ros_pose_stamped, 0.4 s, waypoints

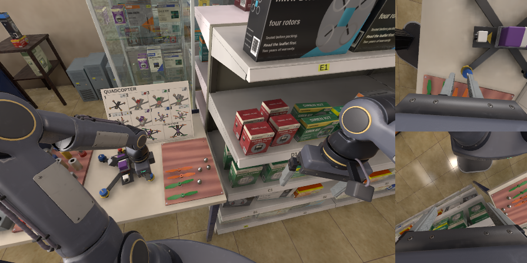R 307 -205 305, 0 0 -100, 0 100 0, 110. L 360 303 76, 0 0 -100, 83 56 0, 28. Base. Camera 50 19 701, 68 16 -72, 23 -97 0
right_pose: {position: {x: 0.3070, y: -0.2046, z: 0.3048}, orientation: {x: 0.000, y: -1.000, z: 0.001, w: 0.001}}
right_gripper: {position: 0.1100}
left_pose: {position: {x: 0.3603, y: 0.3030, z: 0.0765}, orientation: {x: -0.470, y: -0.883, z: -0.002, w: 0.000}}
left_gripper: {position: 0.0280}
base: {forward: 0.0000, left: 0.0000, turn_left: 0.000}

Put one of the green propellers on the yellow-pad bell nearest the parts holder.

right_pose: {position: {x: 0.3073, y: -0.2048, z: 0.3047}, orientation: {x: 0.000, y: -1.000, z: 0.000, w: 0.001}}
left_pose: {position: {x: 0.3748, y: 0.2050, z: 0.0630}, orientation: {x: -0.476, y: -0.879, z: 0.000, w: 0.001}}
